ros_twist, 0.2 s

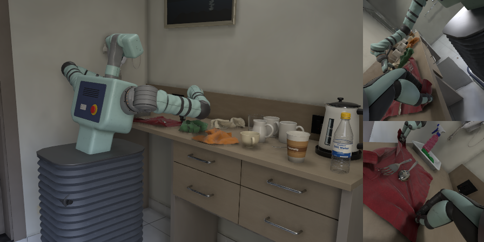R 593 32 859, 0 3 -100, 19 98 3, 0, tips 13 32 104, 17 40 105, 4 38 105. L 387 281 865, 2 -9 -100, -23 97 -9, 0, tips 13 -31 106, 15 -39 104, 5 -36 105. Base. Camera -797 -1386 1259, 68 70 -20, 72 -70 2

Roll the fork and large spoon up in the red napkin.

right_twist: {linear: {x: 0.067, y: 0.018, z: 0.000}, angular: {x: 0.00, y: -0.02, z: 0.13}}
right_gripper: {position: 0.000}
right_thumb: {thumb_x: 0.000, thumb_y: 0.000, thumb_z: 0.000}
right_index: {index_x: 0.000, index_y: 0.000, index_z: 0.000}
right_middle: {middle_x: 0.000, middle_y: 0.000, middle_z: 0.000}
left_twist: {linear: {x: 0.014, y: 0.016, z: -0.006}, angular: {x: 0.01, y: 0.00, z: -0.04}}
left_gripper: {position: 0.000}
left_thumb: {thumb_x: 0.001, thumb_y: -0.006, thumb_z: -0.005}
left_index: {index_x: 0.000, index_y: 0.000, index_z: 0.000}
left_middle: {middle_x: 0.000, middle_y: 0.000, middle_z: 0.000}
cmd_vel: {linear: {x: 0.000, y: 0.000}, angular: {z: 0.00}}
